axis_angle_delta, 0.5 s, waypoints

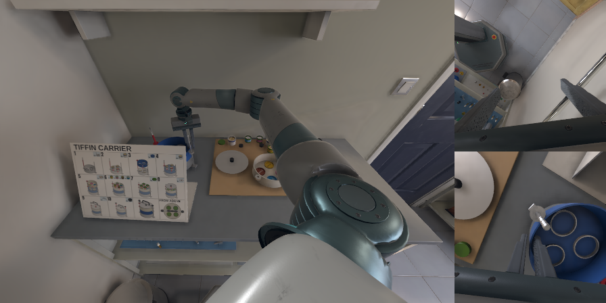R 687 -356 956, 0 0 -100, 46 89 0, 15. L 198 554 1193, 0 0 -100, 0 100 0, 128. Base. Head -45 41. Camera 113 -58 1462, 53 -53 -66, -70 -71 0

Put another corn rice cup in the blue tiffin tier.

right position: 0.0 -0.2 2.7; rotation: 0.99 -0.14 -0.01 0.3
left position: 0.0 0.0 0.0; rotation: 0.33 -0.93 0.14 0.1
base: 0.0 0.0 0.0
